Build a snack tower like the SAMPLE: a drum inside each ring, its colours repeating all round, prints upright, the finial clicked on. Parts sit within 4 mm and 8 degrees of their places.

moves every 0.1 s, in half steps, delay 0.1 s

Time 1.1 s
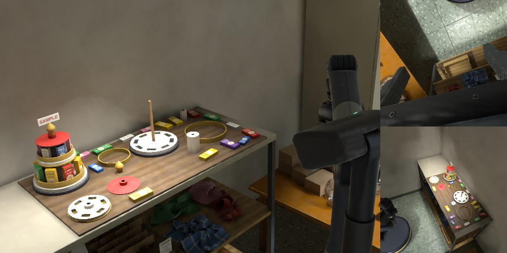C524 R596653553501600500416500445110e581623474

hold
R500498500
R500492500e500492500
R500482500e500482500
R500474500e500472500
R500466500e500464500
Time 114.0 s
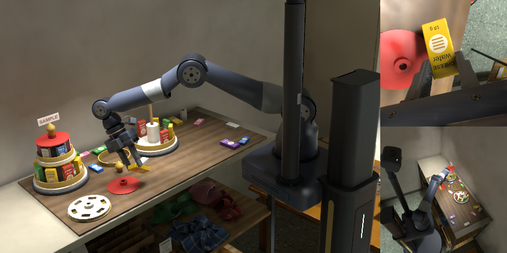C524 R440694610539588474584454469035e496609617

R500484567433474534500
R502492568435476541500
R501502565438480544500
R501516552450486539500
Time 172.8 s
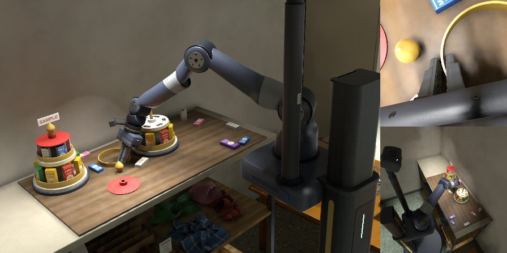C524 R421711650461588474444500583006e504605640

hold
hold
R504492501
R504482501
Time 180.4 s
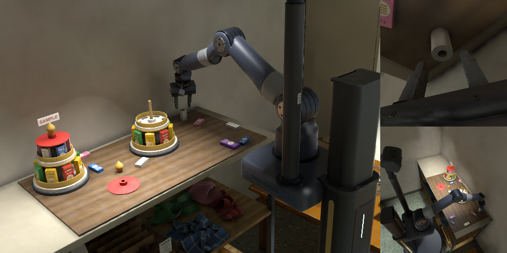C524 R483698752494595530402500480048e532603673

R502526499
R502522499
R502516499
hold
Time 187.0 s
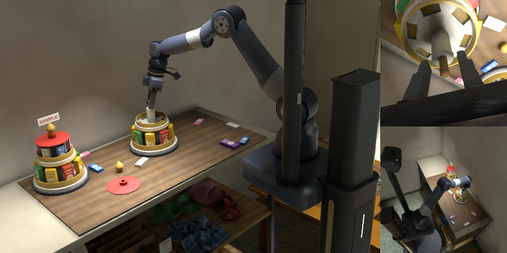C524 R452668689477597495519500402040e529578645

R510512501509500465500
R508510500506500475500
R508504500502500486500
hold
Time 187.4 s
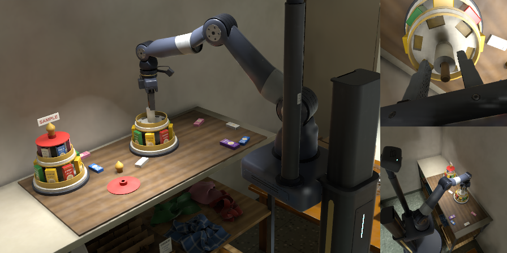C524 R453670689499600499519500402040e522585645

hold
hold
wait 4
B500501500
B500502500
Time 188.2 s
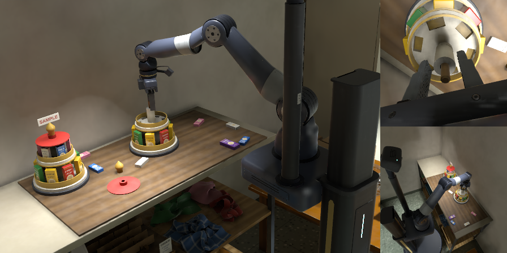C524 R453670689500600500519500402040e521585645

B500502500
B500502500
B500503500
B500503500
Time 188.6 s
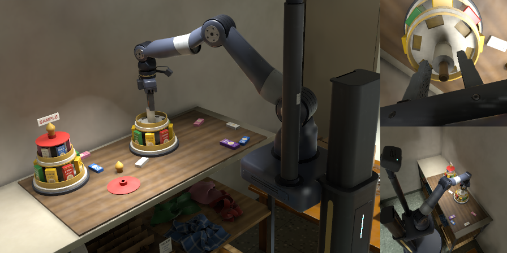C524 R452670689500600500519500402040e520585645

B500503500
B500504500
B500504500
B499504500
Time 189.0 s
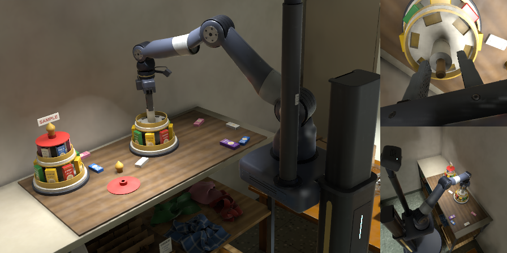C524 R451670688500600500519500402040e519585644

B499505500
R502498499 B500505500
B500505500
R503498497500500500500 B500505500
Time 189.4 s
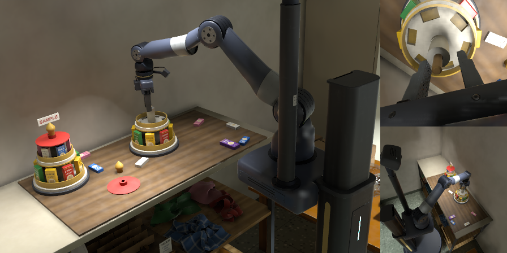C524 R450670687500600500519500402041e518585643

B500505500
B500505500
B500505500
B499506500
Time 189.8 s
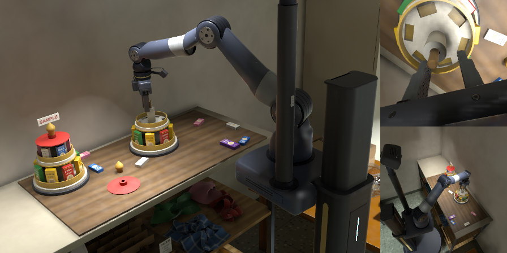C524 R448670686500600501519501402041e516585642

B499506500
B500505500
B500505500
B500505500
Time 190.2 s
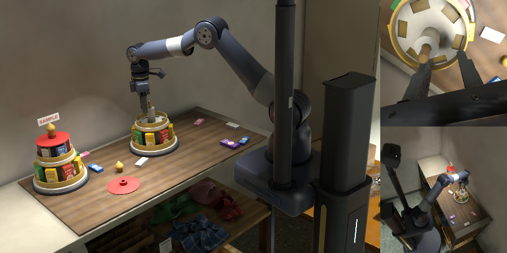C524 R446670684500600500519500402040e514585640

B500505500
B500505500
B500505500
B500504500
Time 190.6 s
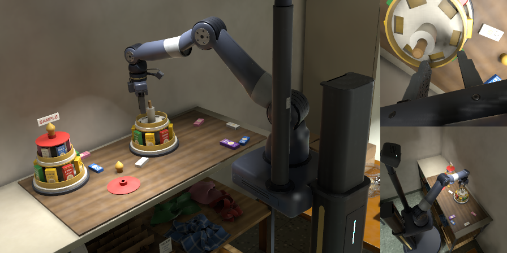C524 R444670683500600500519500402040e512585639

B500504500
B500504500
B500503500
B500503500
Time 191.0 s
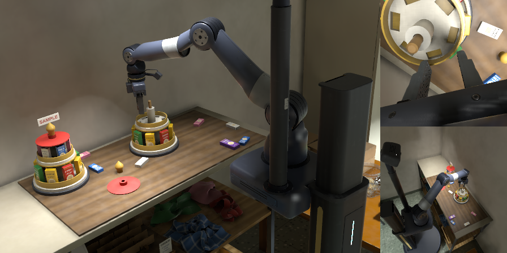C524 R442670682500600500519500402040e510585638

B500503500
B499502500
B499502500
hold
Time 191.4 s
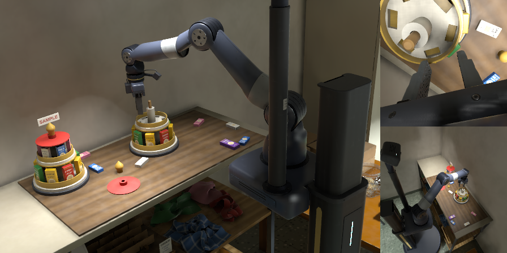C524 R442671681500600500519500402040e510585637

B500501500
hold
hold
B500504500
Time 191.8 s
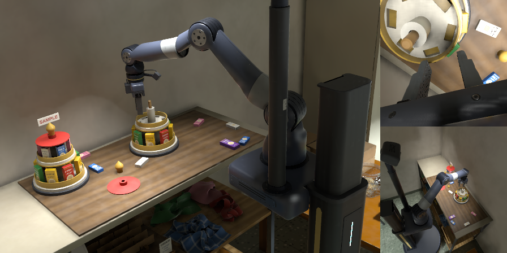C524 R441670680500600500519500402040e509585637

B500510500
B500511500
hold
hold
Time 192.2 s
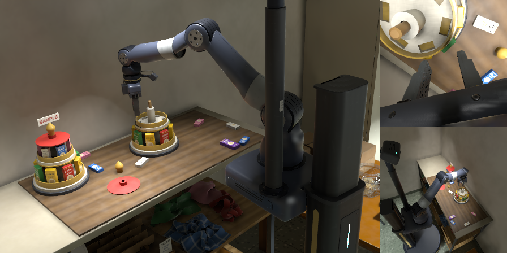C524 R438671678500600500519500402040e507585635

hold
hold
hold
R498494493507496496500
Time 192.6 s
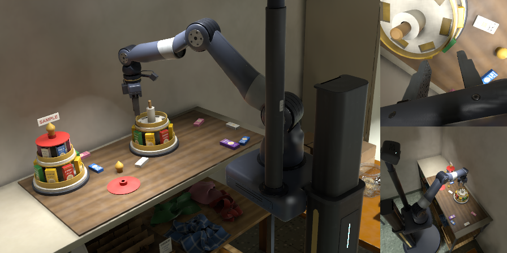C524 R439670679500600500519500402040e507585635

R490490486516490490500
R475494471530478484500
R464502460542468477500
R456514453547460475500
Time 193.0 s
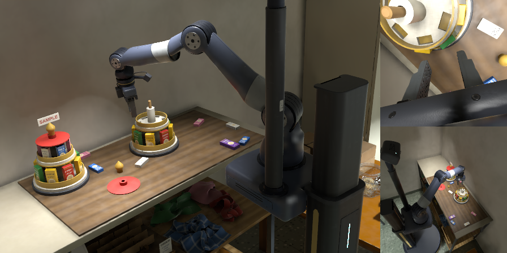C524 R434670674509598517532513406040e503586630

R454526452549454477500
R454534452549450477500
R457534455546446479500
R458536458541444481500
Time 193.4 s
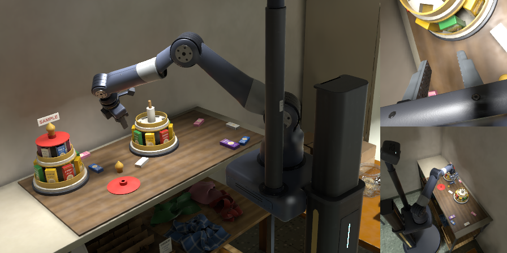C524 R423676664512583555566535433040e493592616

R460538459539440481500
R462540459537438482500
R462540459533436481500
R464538462529436482500
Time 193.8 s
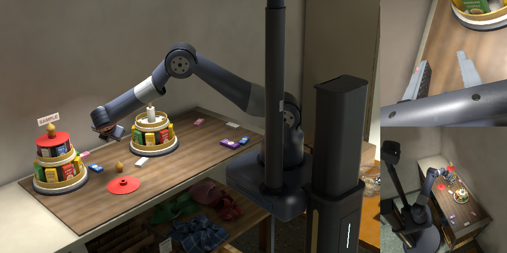C524 R415684656495565576590536475040e488597605

R465540464527434481500
R466542467525434480500
R466544467523434480500
R469542472521436479500
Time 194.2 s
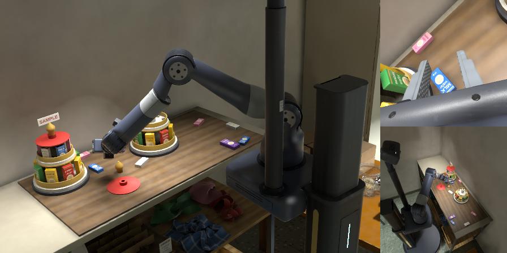C524 R406695647461551577592519534040e485600600

R476540476517440480500
R484534483513454485500
R492520491507472490500
R497508497504486495500
